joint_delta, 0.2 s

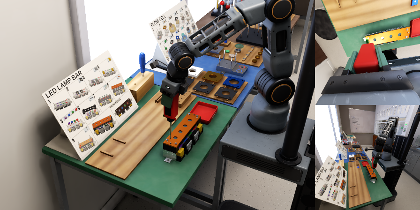R joints -41 3 119 -11 49 51, 368 234 266, 21 -1 -98, -4 -100 0, 42. Torso joints 586. Base. Camera -155 1264 1029, 40 -72 -56, -87 -48 0

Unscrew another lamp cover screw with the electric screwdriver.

R477473529497503524490 B500500500
